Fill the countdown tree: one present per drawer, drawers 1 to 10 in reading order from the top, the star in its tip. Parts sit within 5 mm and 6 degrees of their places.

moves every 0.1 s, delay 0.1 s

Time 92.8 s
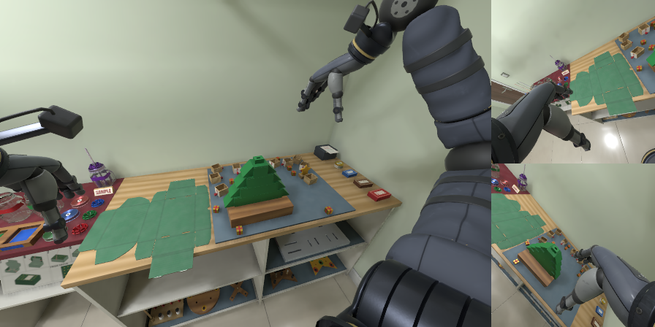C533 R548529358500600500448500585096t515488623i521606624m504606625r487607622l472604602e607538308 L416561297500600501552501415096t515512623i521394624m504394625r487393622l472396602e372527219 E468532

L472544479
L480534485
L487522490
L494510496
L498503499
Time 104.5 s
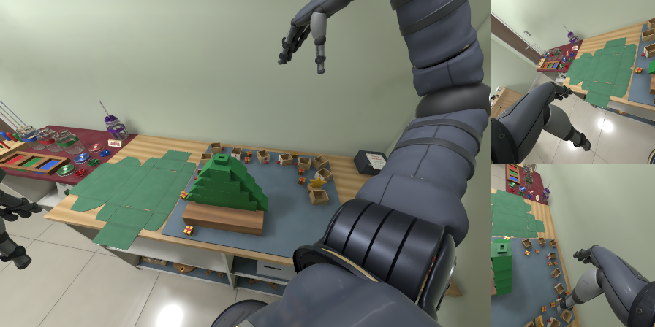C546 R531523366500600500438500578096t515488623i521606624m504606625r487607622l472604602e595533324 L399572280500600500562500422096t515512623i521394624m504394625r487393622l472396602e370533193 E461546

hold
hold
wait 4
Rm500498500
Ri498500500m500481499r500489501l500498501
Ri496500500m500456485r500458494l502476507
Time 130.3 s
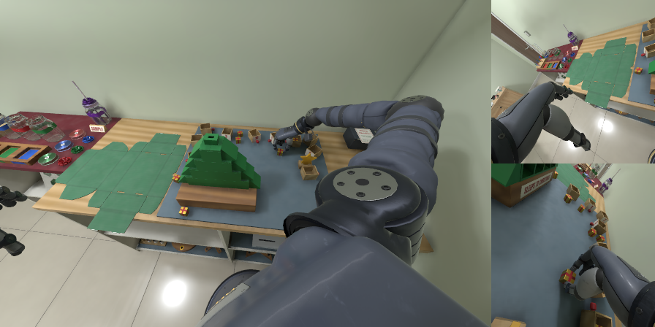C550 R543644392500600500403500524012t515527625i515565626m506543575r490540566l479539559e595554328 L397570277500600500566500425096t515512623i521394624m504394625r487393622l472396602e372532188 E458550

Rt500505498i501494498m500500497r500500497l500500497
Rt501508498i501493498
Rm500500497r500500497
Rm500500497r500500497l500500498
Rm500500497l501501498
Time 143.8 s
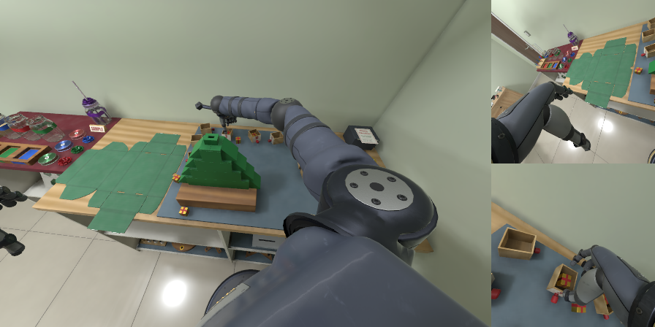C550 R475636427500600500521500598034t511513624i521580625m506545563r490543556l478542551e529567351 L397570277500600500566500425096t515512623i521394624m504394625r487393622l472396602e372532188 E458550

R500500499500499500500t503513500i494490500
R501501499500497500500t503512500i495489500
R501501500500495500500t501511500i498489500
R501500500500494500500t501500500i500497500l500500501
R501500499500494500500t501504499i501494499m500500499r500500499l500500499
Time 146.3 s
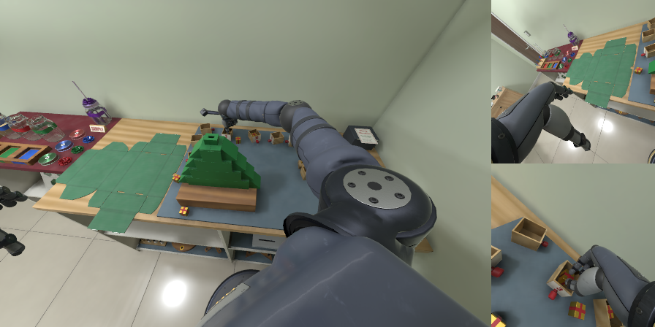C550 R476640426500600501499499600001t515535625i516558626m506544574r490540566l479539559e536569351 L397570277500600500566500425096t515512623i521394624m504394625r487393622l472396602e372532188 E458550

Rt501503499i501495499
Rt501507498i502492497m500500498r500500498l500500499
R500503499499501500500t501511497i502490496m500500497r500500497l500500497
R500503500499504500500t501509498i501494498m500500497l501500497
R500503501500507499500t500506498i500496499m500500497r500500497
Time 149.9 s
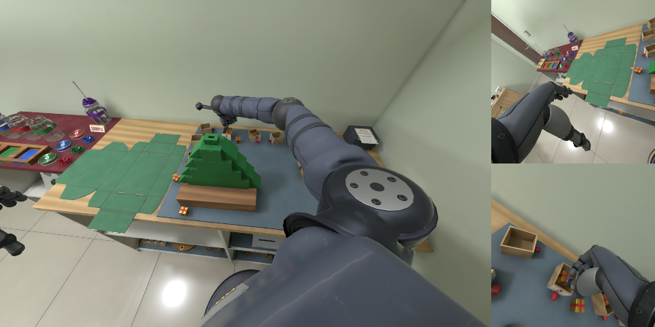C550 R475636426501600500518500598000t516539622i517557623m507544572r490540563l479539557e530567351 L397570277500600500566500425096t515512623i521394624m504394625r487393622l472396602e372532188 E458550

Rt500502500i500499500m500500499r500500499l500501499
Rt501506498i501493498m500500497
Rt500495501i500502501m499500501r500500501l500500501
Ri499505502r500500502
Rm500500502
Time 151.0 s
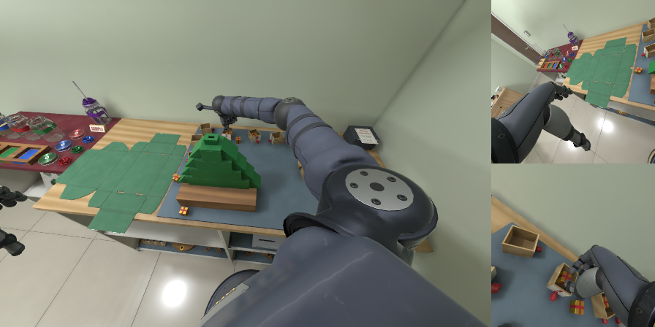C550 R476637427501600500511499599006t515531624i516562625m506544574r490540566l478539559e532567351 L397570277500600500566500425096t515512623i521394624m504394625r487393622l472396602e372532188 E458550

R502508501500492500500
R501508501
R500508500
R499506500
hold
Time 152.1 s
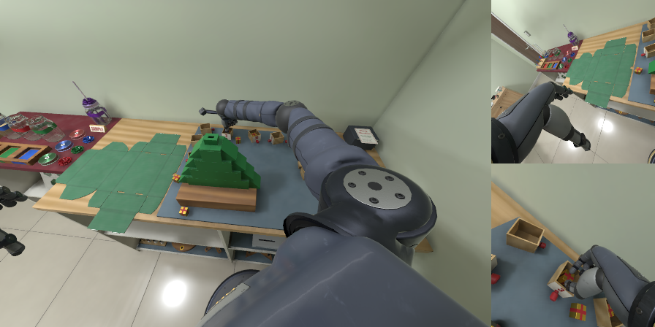C550 R476640427501600501504499600006t515531624i516561625m506544574r490540566l478539559e533569351 L397570277500600500566500425096t515512623i521394624m504394625r487393622l472396602e372532188 E458550

hold
Rt499504500i500497500
Rt500506500i501495500
Rt500506500
Rt500505500i501495500
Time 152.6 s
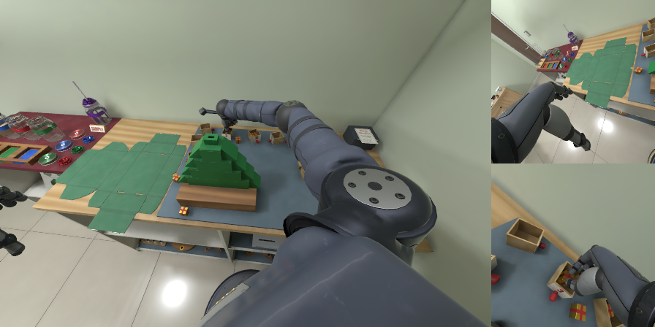C550 R476640428501600501504499600000t515537625i516558626m506544574r490540566l478539559e533569351 L397570277500600500566500425096t515512623i521394624m504394625r487393622l472396602e372532188 E458550

Rt500501500i501494500
Rt500503499i500497500
Rt501507498i501495498m500500499r500500499l501500499
Rt501509497i501495497m500500497r500500497l501500497
R501503499499501500500
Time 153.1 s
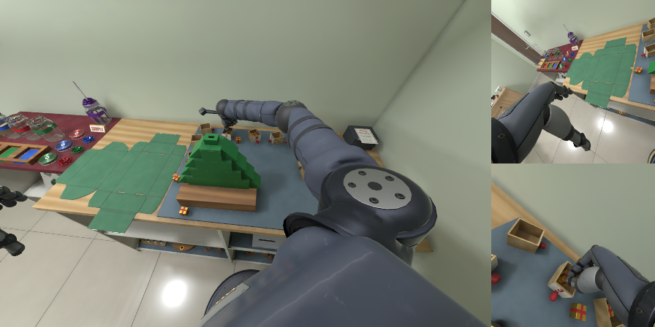C550 R476640427501600501504499600000t515539625i517553626m506544574r490540566l479539559e533569351 L397570277500600500566500425096t515512623i521394624m504394625r487393622l472396602e372532188 E458550

R500503499499504500500m500500497r500500497
R500504499499507500500m500500497r500500497l500500498
R499504498499509500500m500500497
R499505498499509499500m500500497r500501498l500501498
R499505498499508499500t501507498
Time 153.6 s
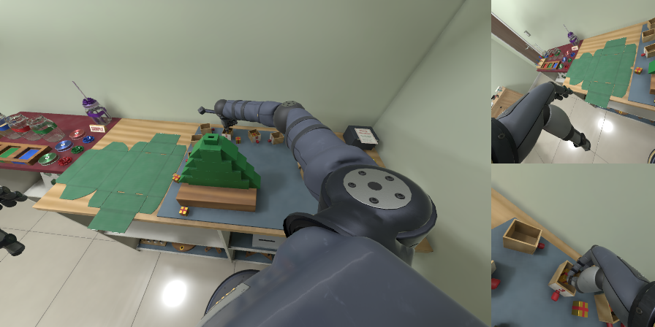C550 R476640427500600500514500599000t515542624i517553625m506544569r490540561l479539555e530570350 L397570277500600500566500425096t515512623i521394624m504394625r487393622l472396602e372532188 E458550

R499505498499505500500t501508498i501494498m500500497r500501498l500501498
Rt501509497i501493497r500501498
Ri501492497m500500497r500501498l500501498
Rm500501498r500501498l500501498
R500501501500500500500m500501498
Rr499501498
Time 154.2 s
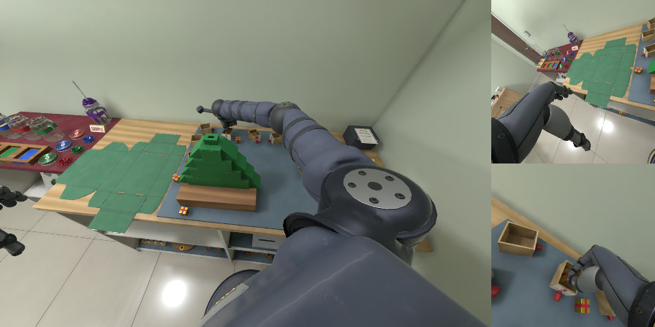C550 R475640427500600500520500598000t515543624i517553625m506545564r490542557l478542552e529570350 L397570277500600500566500425096t515512623i521394624m504394625r487393622l472396602e372532188 E458550

hold
Rm500500499
hold
Rt501508497i501494498
Rt501501499i500500499m500500502r500499503l500500501
Rt501492500i499507501m500499507r500499504l501498506
Rt501489500i499510501m500499510r500498508l501498507
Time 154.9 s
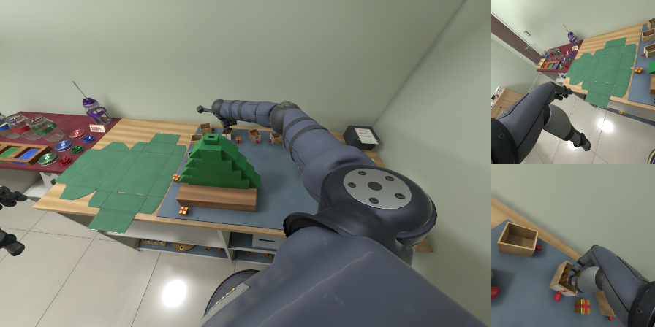C550 R476640427500600500520500598000t514542624i517553625m506545563r490542557l478542551e529570350 L397570277500600500566500425096t515512623i521394624m504394625r487393622l472396602e372532188 E458550

Ri498510501m500499508
R500501500i499510501m500500505r500499505l500499504
Ri499508501l500500502
Ri499507501l500500501
R501500500
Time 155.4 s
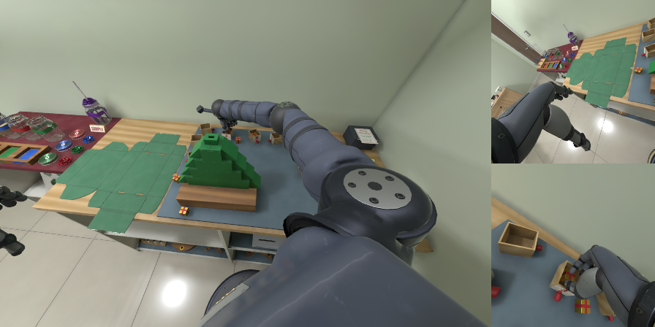C550 R475640427500600500520500598007t515531624i516563625m506544574r490540566l478539560e529570350 L397570277500600500566500425096t515512623i521394624m504394625r487393622l472396602e372532188 E458550

R501497499
R501492499499501499500t500504499i500497499m500500499l501500499
R500488499t500508498i501491498m500500497r500500497l501500497
R500488499t500509498i501490497
R500493500t499496501i499502501m500500501r500500501l500500501
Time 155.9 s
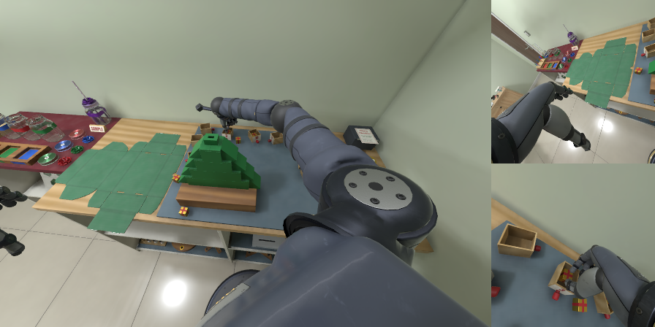C550 R476637426501600499521501598003t516535623i516562624m506544573r490540565l479539559e529568350 L397570277500600500566500425096t515512623i521394624m504394625r487393622l472396602e372532188 E458550

Rt500496501i500503501
Rt499493502i499505502
Rt500497501i500501501
hold
hold
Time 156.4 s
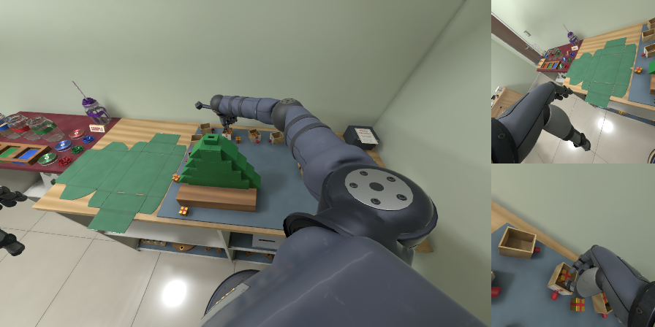C550 R476636426501600499521501598006t515532624i516562626m506544574r490540566l479539560e530567351 L397570277500600500566500425096t515512623i521394624m504394625r487393622l472396602e372532188 E458550

hold
R501496499t500492500i499507500
R502491498500499500500t500487500i499512500
R509486494500497500500t500489500
R516485488500493500500
R526491482501488501500
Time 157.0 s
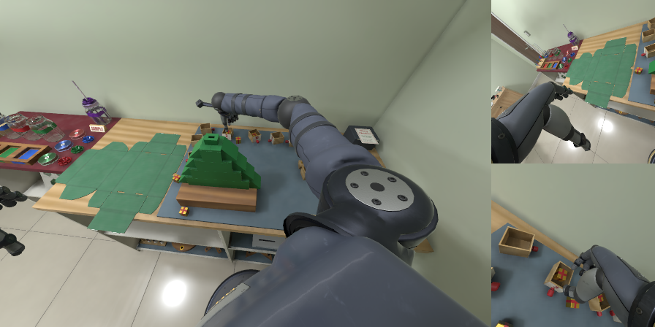C550 R479631423501600499516501599024t515520624i515574626m506544574r490540566l479539560e539565351 L397570277500600500566500425096t515512623i521394624m504394625r487393622l472396602e372532188 E458550

R531500478501483501500
R526506480500484501500e547494493
R517508486500488501500
R507505494500493500500
hold
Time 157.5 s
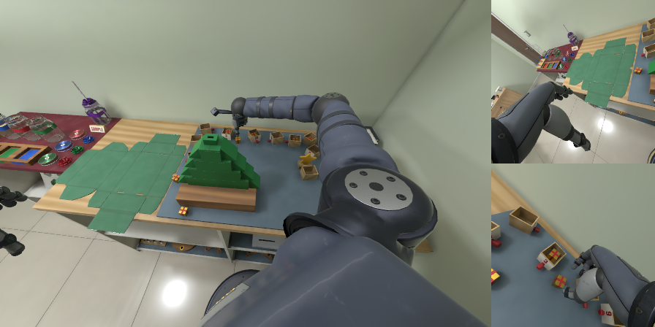C550 R490633415500600501492499600025t515519624i515574626m506544574r490540566l479539560e559563349 L397570277500600500566500425096t515512623i521394624m504394625r487393622l472396602e372532188 E458550

R499500500
hold
hold
hold
hold
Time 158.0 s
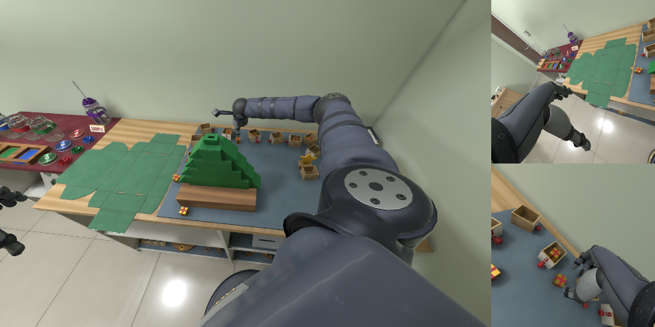C550 R490633415500600501492499600025t515519624i515574626m506544574r490540566l479539560e559563349 L397570277500600500566500425096t515512623i521394624m504394625r487393622l472396602e372532188 E458550

hold
R500504500
R500510500499500500500
R501516500
R501520500
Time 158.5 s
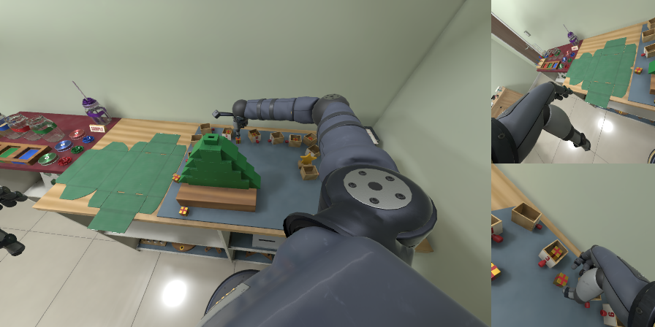C550 R490635415500600500492500600025t515519624i515574626m506544574r490540566l479539560e558564349 L397570277500600500566500425096t515512623i521394624m504394625r487393622l472396602e372532188 E458550

R500520500500499500500
R500516500
R500510499
R500505500
hold
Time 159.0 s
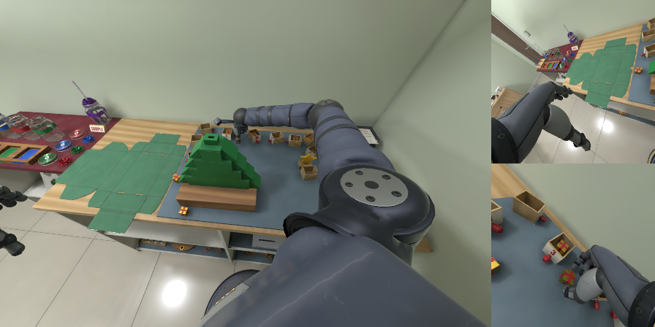C550 R490644415500600500491500600025t515519624i515574626m506544574r490540566l479539560e556567348 L397570277500600500566500425096t515512623i521394624m504394625r487393622l472396602e372532188 E458550

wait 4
Rt500509500i500490500
Rt500512500i501487500
Rt500512500i500490500
Rt500504500i500494499
Rt501502499i501494498
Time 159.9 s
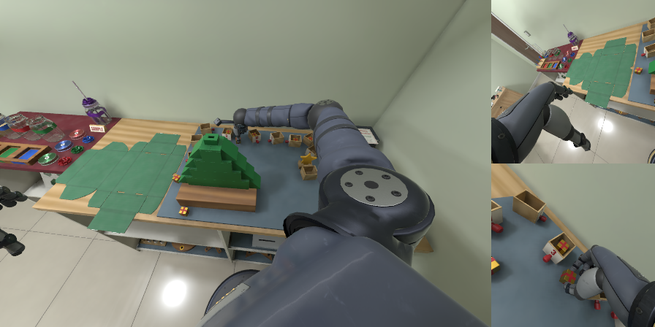C550 R490644415500600500491500600012t515528625i515566626m506544574r490540566l479539560e556567348 L397570277500600500566500425096t515512623i521394624m504394625r487393622l472396602e372532188 E458550

Rt501505498i502490497m500500497r500500497l500500497
R500498500t501507498i501492498l501500497
R500495499t501509498i501492498m500500497r500500497
R502488499500503500500m500500497r500500497l501501498
R505481500500507500500
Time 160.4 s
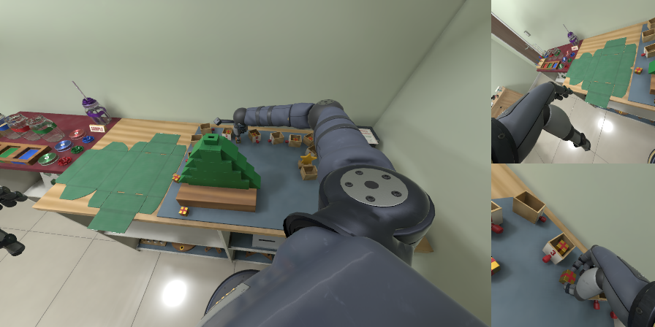C550 R490643415500600500491500600012t515527624i515563625m506544571r490540563l479539557e557567348 L397570277500600500566500425096t515512623i521394624m504394625r487393622l472396602e372532188 E458550

R512476501500514500500t500508498m500500497r500500497l500500498
R522473501500523500500m500500497r500500497l500500498e506487501
R534474502500529500500
R544477502500532500500m500500497r500501498l500501498
R552482502499534500500
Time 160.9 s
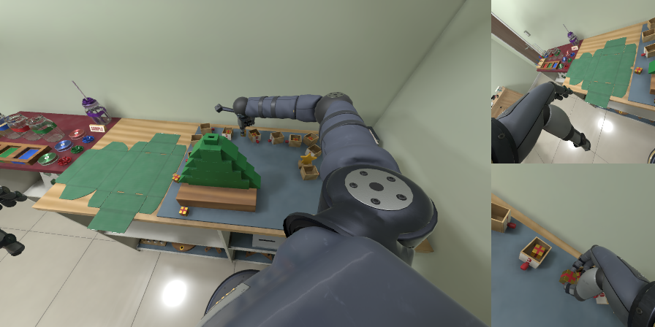C550 R502629415500600500529500596012t515527624i515563626m507544567r490540559l479540554e563561348 L397570277500600500566500425096t515512623i521394624m504394625r487393622l472396602e372532188 E458550

R556487502499534500500
R557492502500534500500m500500499r500501499
R555498502500534499500
R547505502499533499500
R538511502499532500500e494502502
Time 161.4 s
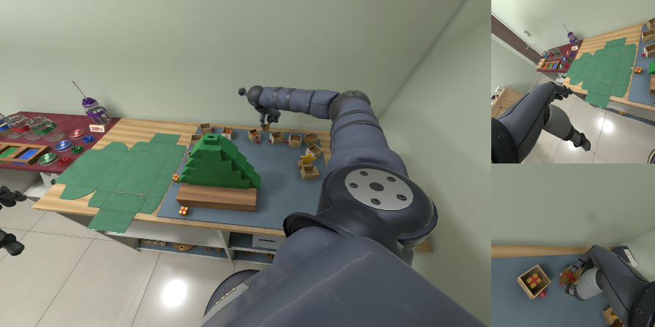C550 R529624416499600500577500564012t515527624i515563626m507544565r490541558l478541553e569560346 L397570277500600500566500425096t515512623i521394624m504394625r487393622l472396602e372532188 E458550

R527512502500526499500
R516510501500518499500
R507507500500511500500
hold
R501500500
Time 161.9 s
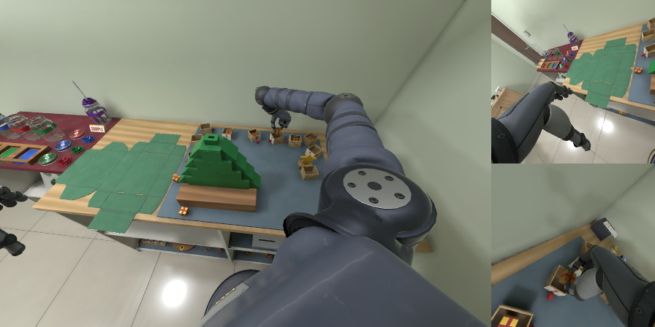C550 R542630416499600500597501526012t515527624i515563626m507544564r490542558l478541553e565562347 L397571277500600500566500425096t515512623i521394624m504394625r487393622l472396602e372532188 E458550

hold
hold
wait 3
R500502500500501499500t502514497i502488497r500501500
R501505500500503499500t503520494i503481494
R502509500500504500500t503521494m500500499r500501499l500501499
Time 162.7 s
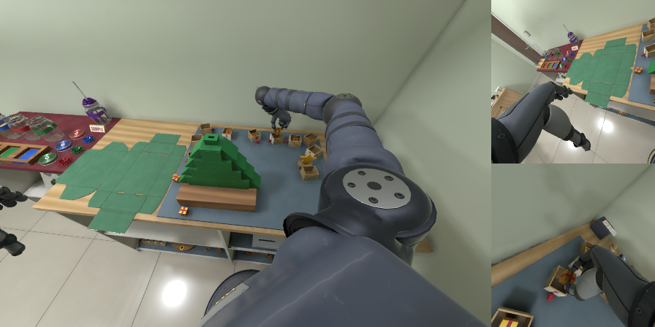C550 R542631416500600500597500525011t515528624i516564626m507544564r490542558l478541553e564563347 L397570277500600500566500425096t515512623i521394624m504394625r487393622l472396602e372532188 E458550

R502511501500504500500i503480493
R502511501500504500500m500501499
R501509501500503500500r500501499l500500499
R500506500500502500500
R500503500
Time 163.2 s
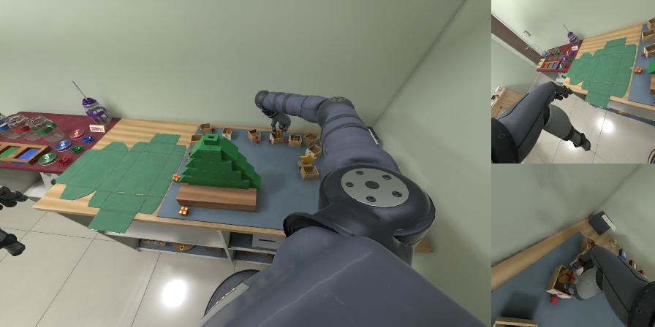C550 R543636417500600500598500519011t515528624i516563626m507545563r490543557l478542551e561565347 L397571277500600500566500425096t515512623i521394624m504394625r487393622l472396602e372532188 E458550

hold
hold
Rt499498499i500499499
Rt497487500i499504500
Rt497484500
Rt497484500i499504500
